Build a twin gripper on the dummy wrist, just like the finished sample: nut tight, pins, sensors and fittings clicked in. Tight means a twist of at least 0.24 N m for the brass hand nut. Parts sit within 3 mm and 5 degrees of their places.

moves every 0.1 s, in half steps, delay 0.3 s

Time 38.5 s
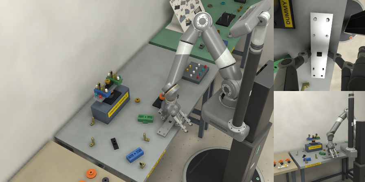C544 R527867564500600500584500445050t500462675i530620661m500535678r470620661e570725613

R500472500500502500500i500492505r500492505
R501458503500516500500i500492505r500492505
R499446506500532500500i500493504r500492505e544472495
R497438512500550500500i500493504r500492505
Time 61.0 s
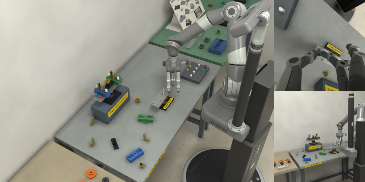C544 R535841628500600495497495400008t500483675i530595676m500514678r470599675e613713614

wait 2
R500502500500498500500
R500504500
R500506500502500501500
R500508500
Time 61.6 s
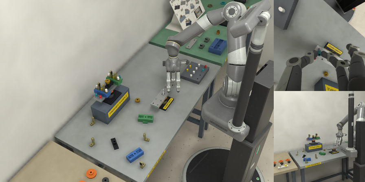C544 R535841628500600495497495400008t500483675i530595676m500514678r470599675e613713614

R500506500
R502506501
R502504501
R500504500
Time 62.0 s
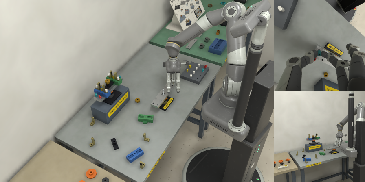C544 R535843628499600496497496400008t500483675i530595676m500514678r470599675e612713615

hold
R498502499
R501502498
R500504500
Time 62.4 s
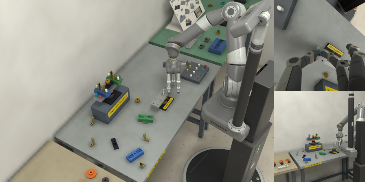C544 R535844629499600496497496400008t500483675i530595676m500514678r470599675e612714615

R500504500
R500504500
hold
R500502500
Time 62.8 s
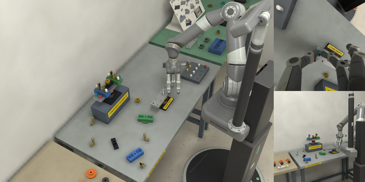C544 R535844628499600496497496400008t500483675i530595676m500514678r470599675e611714615

hold
hold
R500498500t500508497m500486495
Rt500503499m500495498
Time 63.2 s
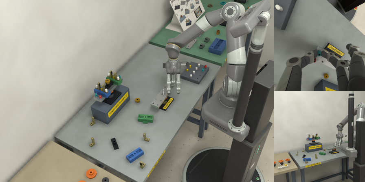C544 R535845628499600496497496400008t500483675i530595676m500514678r470599675e611714616

R500498500t500499500m500501500
Rt500498500m500502500
Rt500497500m500503500
Rt500496500m500503500
hold
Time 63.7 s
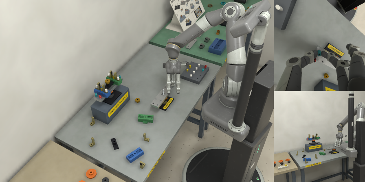C544 R535845628499600496497496400011t500482675i530595676m500516678r470599675e611714616

Ri500513493m500502500r500511493
R500492500i500517491m500502500r500518488
R500480500i500520487m500501500r500519487
R505468504500502500500t500498500i500516489m500502500r500515489
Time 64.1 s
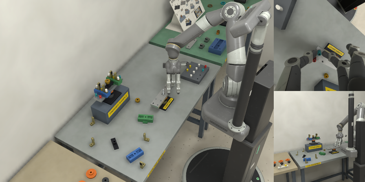C544 R535845628499600496497496400018t500478676i530595676m500519678r470599675e611714616

R513462510501504498500i500513490m500501500r500509493e524488480
R533464525500512500500i500509493r500505495e533486475
R554470546500522500500r500503497e540482469
R571482558500530500500i500502498
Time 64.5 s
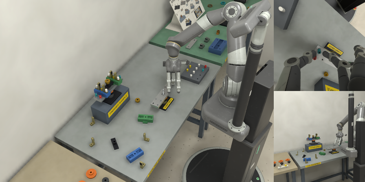C544 R536839629499600496496496400021t500477676i530618663m500521678r470620661e615711612

R579494563501538498500
R582502567501542498500
R578506565503544499500
R578512565503546499500
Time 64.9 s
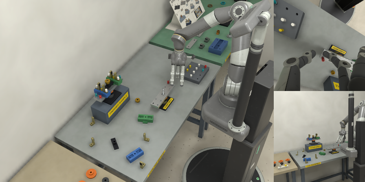C544 R546834638498600496481496402022t500476676i530624658m500521678r470624657e621709607

R577514563502548496500
R575518562502546496500
R575524564503544497500
R575530562503542499500e524518524
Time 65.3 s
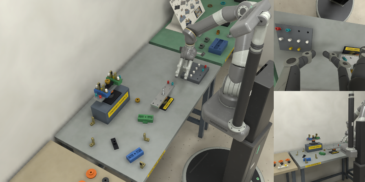C544 R567836654498600498445497416022t500476676i530624657m500521678r470624657e628708604

R572534560501538498500e526524529
R562536552501532498500e519524530
R549536542503524497500e514520528
R534532526503514497500e508516521
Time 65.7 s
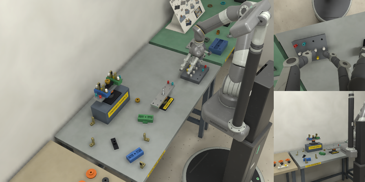C544 R581841666499600499423498436022t500476676i530624657m500521678r470624657e632710607

R518526513501508498500
R506516507
hold
hold
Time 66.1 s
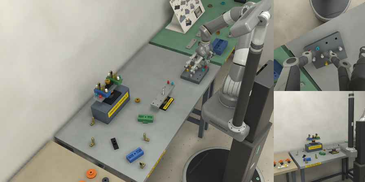C544 R593849675500600499412500452022t500476676i530624657m500521678r470624657e636716613

R501498498
hold
hold
hold
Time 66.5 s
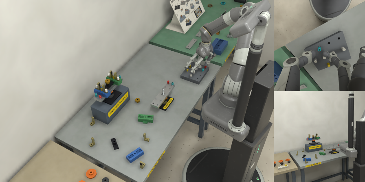C544 R594851676500600500411500454022t500476676i530624657m500521678r470624657e636717615

R500508500
R500518500
R500528500
R500532500t500504500m500495500
R499528497
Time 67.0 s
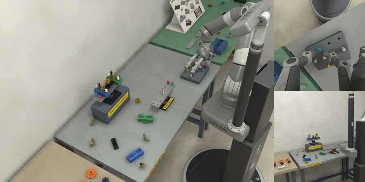C544 R594852676500600500411500454022t500476676i530624657m500521678r470624657e636717616

R498518499t500504500m500495500
Rt500504500m500494500
Rt500504500m500494500
Rt500504500m500498499
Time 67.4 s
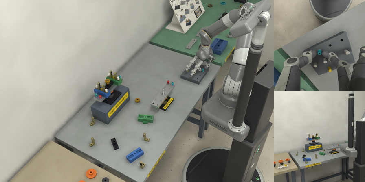C544 R594858676500600500411500453015t500479676i530624657m500517678r470624657e636720619

Rt500503499i500499501m500494497r500499501
Rt500507497i500493506m500487494r500494505
Rt500510495m500481491r500493506
Ri500492506m500482492r500492506
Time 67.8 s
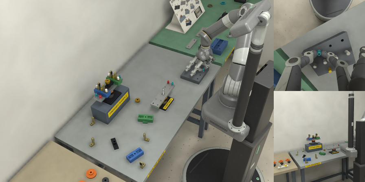C544 R594858676500600500411500453011t500481676i530624657m500515679r470624657e636720619

Rt500510496i500492506r500492506
Rt500511496i500492506m500482492r500492506
R500488500i500492505m500481492r500492505
R499476497i500492505r500492505
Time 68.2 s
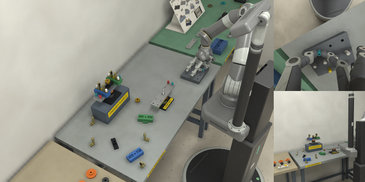C544 R594858676500600500411500453008t500482675i530618663m500514678r470618662e636720619

R489468486i500492505r500492505
R471462472500498500500i500492505r500492505
R450454454500496500500i500492504r500492504
R432450437499496502500r500492504
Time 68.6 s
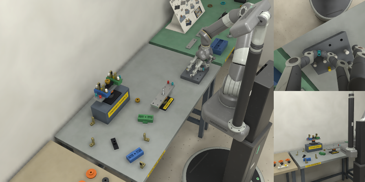C544 R593855675500600500411500454008t500482675i530607670m500513678r470607670e635717616

R423450427499494502500
R419450421497494501500i500496501r500496502e468466449
R416452419497494501500e469472451
R414456418497492501500e467474455
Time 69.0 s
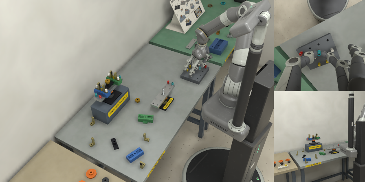C544 R581845664500600500413500451008t500482675i530598675m500513678r470598675e628709606

R412460417497490503500
R412464417497492503500
R412466417497492503500
R410468416497490503500
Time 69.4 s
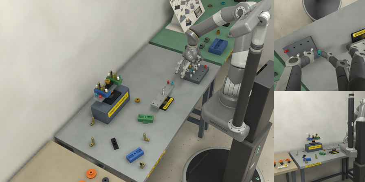C544 R565836648500600500415500447008t500482675i530594676m500513678r470595676e622704597

R410472416499490502500
R408478416499492502500
R407484413497492503500
R409490414497492503500e469514535
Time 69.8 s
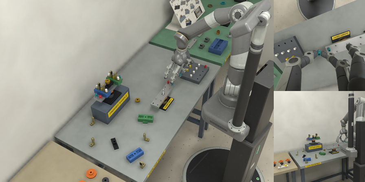C544 R543827628498600499420498441008t500482675i530594676m500513678r470595676e612700588

R413500420497492503500e463520549
R417510422497492503500e450524548
R421526426498494504500
R429540434499494502500
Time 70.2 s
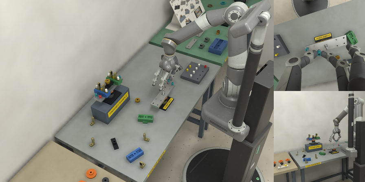C544 R523824609498600498423497436008t500482675i530594676m500513678r470595676e604703594

R445552447
R463558466498496504500
R479550482
R492534492
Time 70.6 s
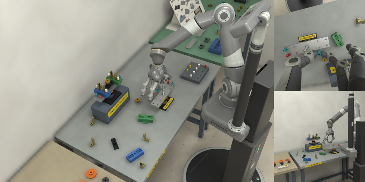C544 R506831593498600497427496432008t500482675i530594676m500513678r470595676e589709602

R498520499
hold
hold
hold
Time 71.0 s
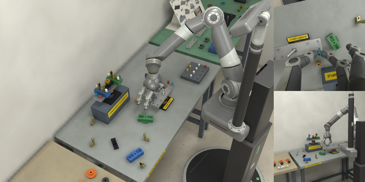C544 R502841589497600496427495431008t500482675i530594676m500513678r470595676e583713605

R500500500
hold
hold
hold
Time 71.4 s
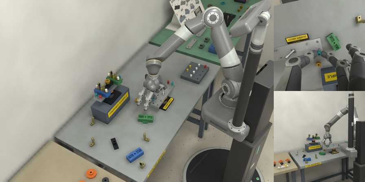C544 R502841589496600496427495431008t500482675i530594676m500513678r470595676e583713605

R500502500
R499504497501500498500
R499506497
R500506500
R500506500
R500506500
R500504500
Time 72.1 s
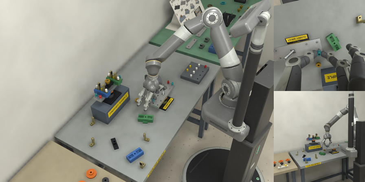C544 R501842589497600497427496431008t500482675i530594676m500513678r470595676e581714605

R502502501
R500502500
R499502497
R498504499
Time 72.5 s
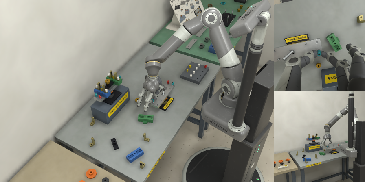C544 R502843589497600497427496431008t500482675i530594676m500513678r470595676e581714606

R502504501
R502504501
R500504500
hold
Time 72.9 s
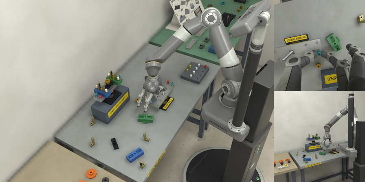C544 R501844589497600497427496431008t500482675i530594676m500513678r470595676e580714606

hold
hold
Rt500506498m500491497
R500498500t500500499m500499500
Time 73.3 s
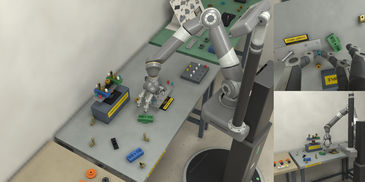C544 R502845589497600497427496431008t500482675i530594676m500513678r470595676e580715606

Rt500498500m500501500
Rt500497500m500502499
Rt500496500m500503499
Ri500502499m500504500r500502499
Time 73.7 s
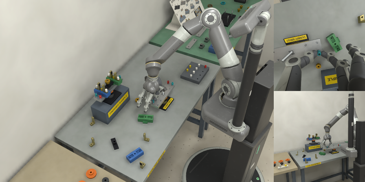C544 R502844589497600497427496431010t500482675i530594676m500515679r470595676e580715606

Ri500509496m500504500r500509496
R500498500i500519490m500503500r500518490
R500486500i500518490m500502500r500519489
R501472503i500516490r500516489
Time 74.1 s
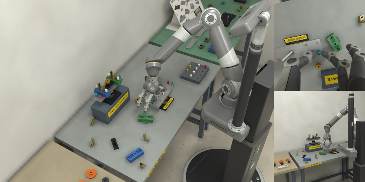C544 R502844589497600497427496431018t500478675i530597675m500519678r470597675e580715606

R510460511i500513491r500513490
R525452522t500499501i500510492m500501500
R548452545500502500500r500506495e564472484
R567458567501504498500
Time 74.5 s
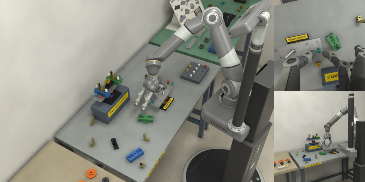C544 R502839590497600497427495431020t500477675i530618662m500520678r470619662e584712604

R580470581501506498500e570466456
R588482587501508498500i500501499e561470451
R591492591501508498500e554480463
R592498593501508498500e545488476
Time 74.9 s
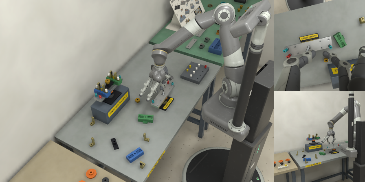C544 R516830603497600497426496433022t500476676i530624657m500521678r470625657e599705597

R592504593502508496500
R591508591502508496500
R591512591502510496500
R591514591501510498500
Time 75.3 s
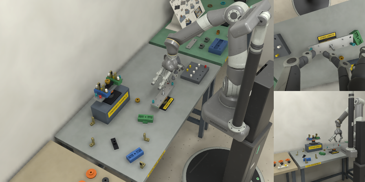C544 R536829623497600498422496438022t500476676i530625657m500521678r470625657e610701591

R591516591501508498500
R591520591503508497500
R589524590503510497500
R589524590502510496500e539524546
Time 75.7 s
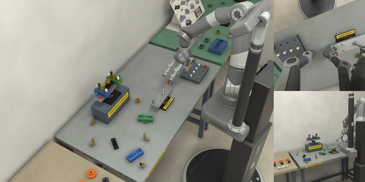C544 R557832643498600498418497443022t500476676i530625657m500521678r470625657e618702594

R589528590502508496500e544528550
R589532590503508499500
R585534586503506499500
R580538581503506497500
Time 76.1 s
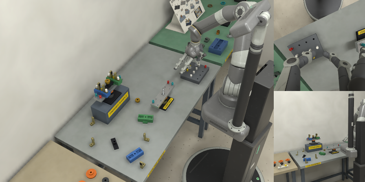C544 R575837661499600499414498448022t500476676i530625657m500521678r470625657e624706600

R566538569
R551536553501504498500
R531528533
R516520518
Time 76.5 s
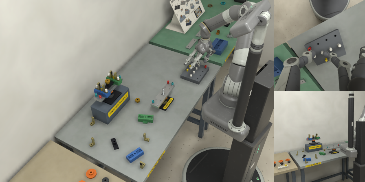C544 R595846680499600499412499452022t500476676i530625657m500521678r470625657e635715614

R506510507
R499504502503500499500
R498500499
hold
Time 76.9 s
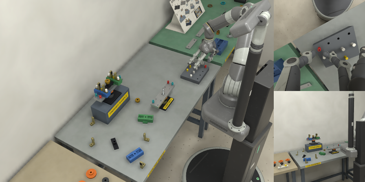C544 R600850685500600499411499454022t500476676i530625657m500521678r470625657e637719618

hold
R500500500
hold
hold
R500508500
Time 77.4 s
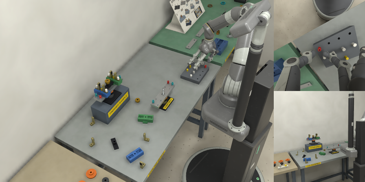C544 R600851685500600500411500454022t500476676i530625657m500521678r470625657e636719618

R500516500
R500528500
R501534498t500505500m500496500
R501528498
R500516500t500506500m500495500
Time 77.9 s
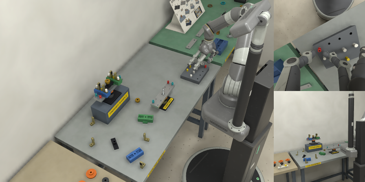C544 R600854685500600500411500454022t500476676i530625657m500521678r470625657e636721620

R498508499t500506500m500495500
Rt500506500m500495500
R500500500t500501499m500499499
Rt500504498i500497503m500492497r500498501
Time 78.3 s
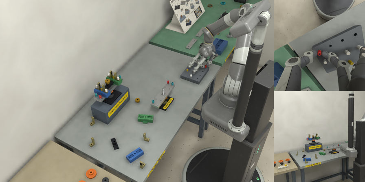C544 R600858685500600500411500454012t500482676i530625657m500517678r470625657e636723622

Rt500508496i500493506m500486494r500495505
Rt500511495i500493506m500482492r500493506
Ri500492506m500484493r500492506
Rt500511496i500492506m500483493r500492506
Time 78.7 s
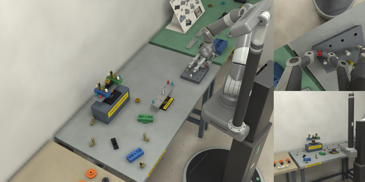C544 R600859685500600500411500454009t500483676i530622659m500515678r470622659e636723622

R500498500t500511496i500492506r500492506
R500488500i500492505m500482493r500492505
R499476497t500512495i500492505m500482492r500492505
R486468483500498500500i500492505r500492505e501482478
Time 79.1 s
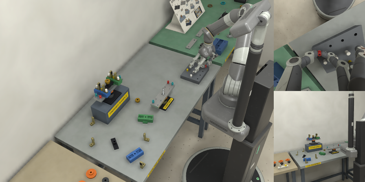C544 R600858685500600500411500454008t500484675i530613667m500515677r470613666e636723622

R469464467500494500500i500492505r500492505
R449460442500490500500
R433458424499486502500
R422460413497484501500
